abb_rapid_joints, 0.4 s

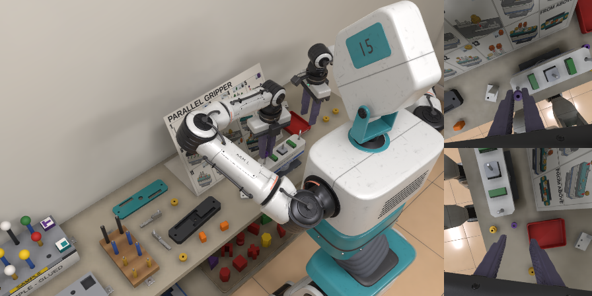R joints 100 46 -91 113 -81 93 -7, 409 -180 982, -1 0 -100, 96 -27 -1, 47. L joints 116 24 -106 113 109 -76 74, 367 55 985, 1 -1 -100, -18 -98 1, 17. Torso joints 360. Base. Camera -320 747 2070, 54 -40 -74, -60 -80 0
T_ROB_R: MoveAbsJ [99.7,45.8,-91.0,113.0,-81.1,92.8,-7.2], vmax, fine, tool0;
T_ROB_R: g_MoveTo 46.7;
T_ROB_L: MoveAbsJ [115.6,23.6,-105.8,113.1,109.5,-76.2,73.6], vmax, fine, tool0;
T_ROB_L: g_MoveTo 16.5;
Set_torso [360.1];
Set_base [0.0,0.0,0.0];

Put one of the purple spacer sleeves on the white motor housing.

T_ROB_R: MoveAbsJ [99.7,45.8,-91.0,112.9,-81.1,92.8,-7.3], vmax, fine, tool0;
T_ROB_L: MoveAbsJ [114.6,23.5,-106.4,113.2,108.3,-75.4,73.9], vmax, fine, tool0;
T_ROB_L: g_MoveTo 0.0;
Set_base [0.0,-0.1,0.0];
